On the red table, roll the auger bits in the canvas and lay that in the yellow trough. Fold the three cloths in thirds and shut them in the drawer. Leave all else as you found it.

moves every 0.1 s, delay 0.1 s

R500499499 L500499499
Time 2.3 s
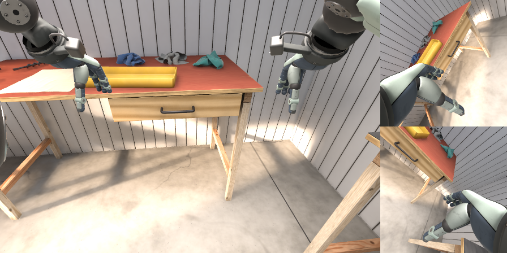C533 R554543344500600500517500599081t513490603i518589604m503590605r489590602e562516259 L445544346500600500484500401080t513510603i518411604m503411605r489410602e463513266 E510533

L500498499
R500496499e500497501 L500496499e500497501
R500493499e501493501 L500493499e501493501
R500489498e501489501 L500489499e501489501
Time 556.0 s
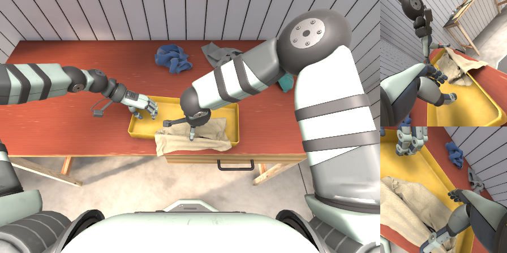C562 R503649330499599483505517598081t512474593i517605594m504605595r490606592e545546307 L460645336518598490402518502036t513485604i517436605m504436605r489436602e401558295 E500562

hold
R501500499
R501502499
R501504499
R501505499501500500500
R501506500
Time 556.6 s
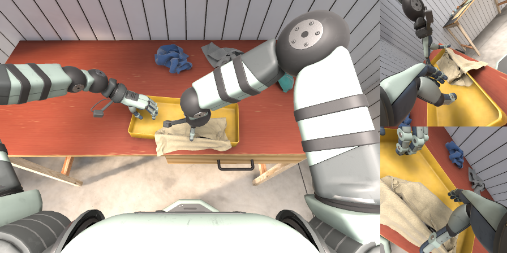C562 R503650330499599483505517598081t512474593i517605594m504605595r490606592e544548307 L460645336517598490402518502036t513485604i517436605m504436605r489436602e401558295 E500562

R501506499501500500500
R501505499501500500500
R501505499
R501505499501500500500
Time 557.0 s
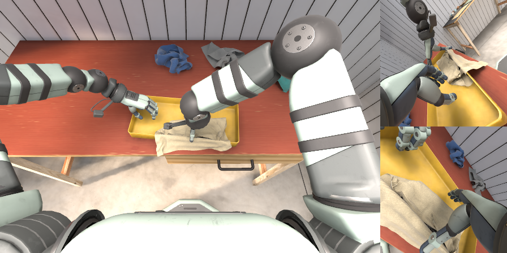C562 R503652331499599485505515599081t512474593i517605594m504605595r490606592e543549308 L460645336517598490402518502036t513485604i517436605m504436605r489436602e401558295 E500562

R501505499
R501505499501500500500
R501506499501500500500
R501506499501500500500
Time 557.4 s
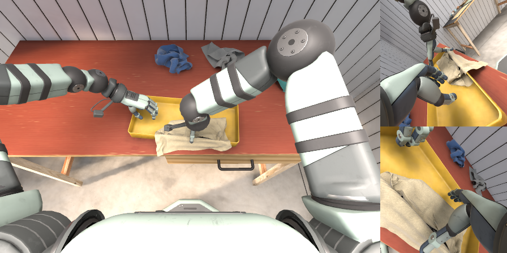C562 R503655331499599486505514599081t512474593i517605594m504605595r490606592e542551308 L460645336517598490402518502036t513485604i517436605m504436605r489436602e401558295 E500562

R501505499501500500500
R501505499
R501505499501500500500
R501505499
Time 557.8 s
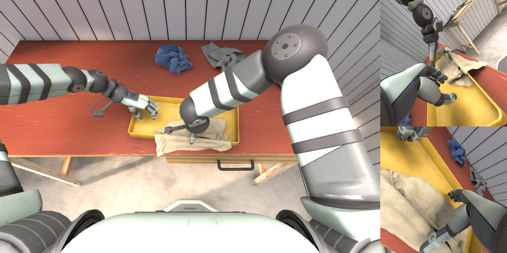C562 R503657331499599487505513599081t512474593i517605594m504605595r490606592e541553309 L460645336517598490402518502036t513485604i517436605m504436605r489436602e401558295 E500562

R501505499501500500500
R501506499501500500500
R501506499
R501505500501500500500
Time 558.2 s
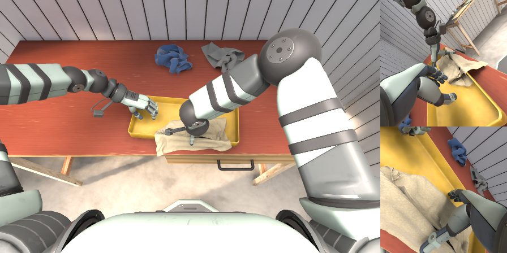C562 R503660331500599488505512599081t512474593i517605594m504605595r490606592e540555309 L460645336517598490402518502036t513485604i517436605m504436605r489436602e401558295 E500562

R501505500
R501505499501500500500
R501504499 L501499499
R501499500500500500500
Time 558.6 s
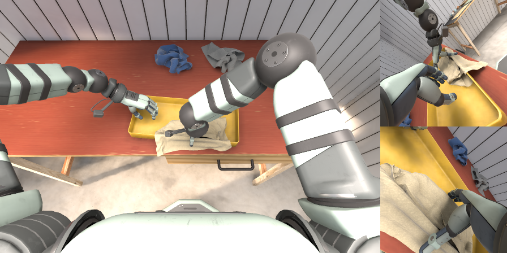C562 R503662331500599489505511599081t513472592i517605594m504605595r490606592e540557310 L460645337517598491402518502036t513485604i517436605m504436605r489436602e401558295 E500562

Rt500502502
hold
R501500499
Rt500502501
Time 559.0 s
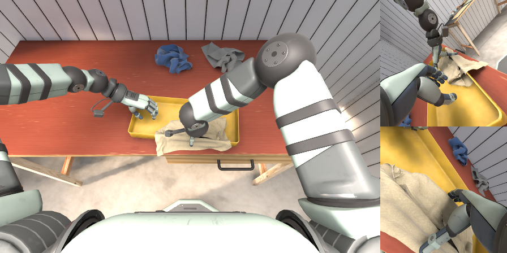C562 R503662331500599488505512599081t513473594i517605594m504605595r490606592e540556309 L460645337517598490402518502036t513485604i517436605m504436605r489436602e401558295 E500562

hold
Rt500502501i500499501m500500501r500499501
R502501500501500500500t500501500i500495503m500496503r500495503
R502503500502501500500i500492505m500492505r500492506
R502503500t500501500i500490507m500490507r500490507
R502502501t500501500i500490507m500489507r500489507
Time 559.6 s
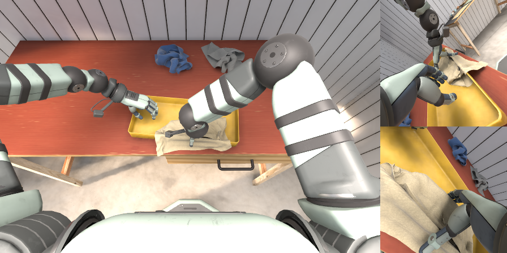C562 R503662331500599490506510599081t513471592i517598599m504599600r490600597e539557310 L460645337517598491402518502036t513485604i517436605m504436605r489436602e401558296 E500562

R502501501t500501500i500490506m500488505r500488505
R502501501500500501500t500500501m500489503r500493503
R501500500t500500501i500492503m500495502r500495501
R501500500499500500500m500497501r500496501
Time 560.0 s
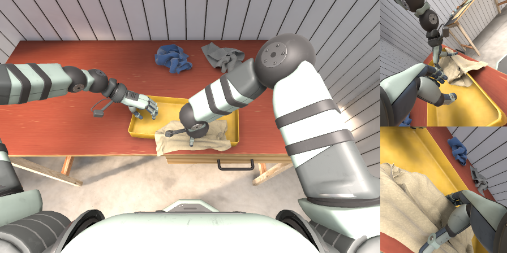C562 R503662331499599489506511599081t513470591i517590604m504588605r490590602e540557310 L460645337517598491402518502036t513485604i517436605m504436605r489436602e401558296 E500562

R501500499t499502501i500497501r500494500
R501500498499500500500t500505503i500496501m500497500r500494500
R501499497i500496501
R501499496498500500500t499506504i500496502m500496501r500496500
